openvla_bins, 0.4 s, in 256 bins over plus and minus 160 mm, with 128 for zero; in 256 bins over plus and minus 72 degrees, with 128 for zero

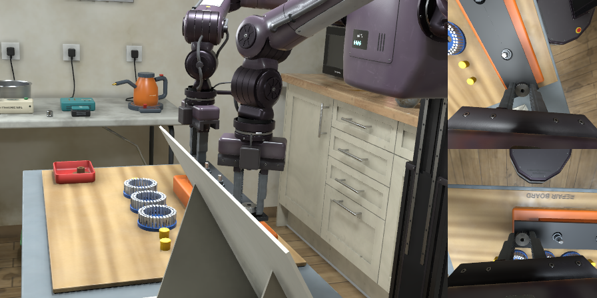R -58 16 1280, -5 97 25, 43 25 -87, 27. L 44 98 987, -5 97 25, 99 9 -15, 27. Base. Camera 435, 5 -97 -25

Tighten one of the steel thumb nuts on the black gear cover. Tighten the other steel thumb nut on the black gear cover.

128 128 128 128 135 130 97 128 128 128 128 135 130 97 128 128 128
